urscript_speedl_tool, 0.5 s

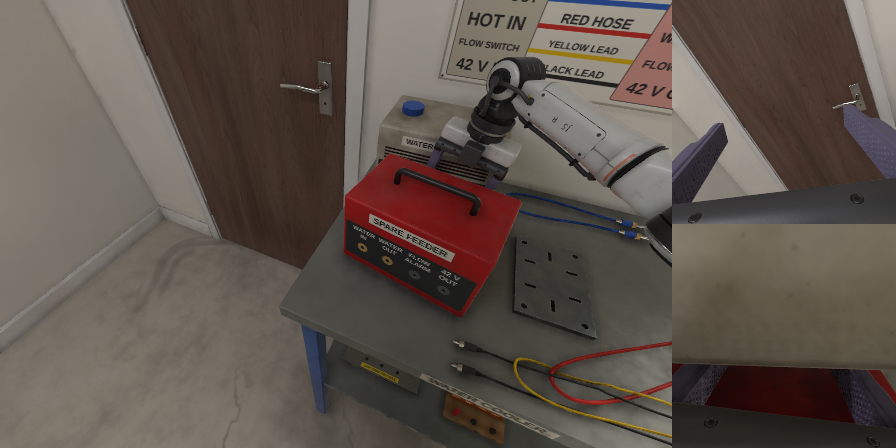R 235 432 486, -14 99 4, 80 14 -58, 100. L -318 -30 249, 5 15 99, 94 31 -10, 128. Base. Head -5 46. Camera 1365, 0 72 70, 100 0 0

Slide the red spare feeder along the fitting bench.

speedl(in_tool([-0.005, 0.002, 0.009, -0.01, -0.01, 0.00]), a=5) # right
rq_move(56) # right
speedl(in_tool([0.000, 0.000, 0.000, 0.00, 0.00, 0.00]), a=5) # left
rq_move(0) # left
set_base([0.000, 0.000, 0.000])
set_head([0.00, 0.00])
